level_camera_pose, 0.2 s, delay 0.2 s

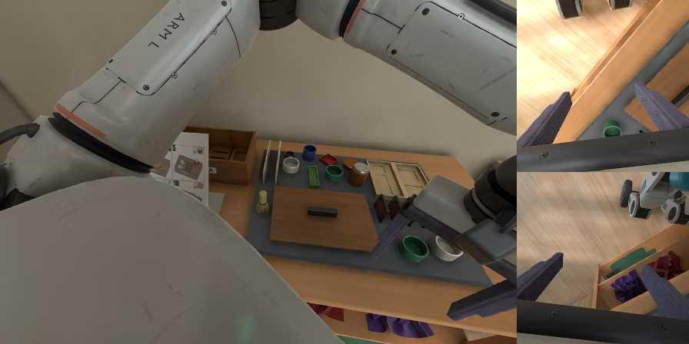R 366 230 -228, 0 100 0, -66 0 76, 128. L 245 343 120, 0 100 0, -64 0 77, 105. Base. Head 49 44. Camera 532, 0 69 72, 100 0 0
R592557193500600500434500576128 L561586280500600500436500577105 B500500500 E500500

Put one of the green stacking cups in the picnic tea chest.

L562597301500600500442500581036
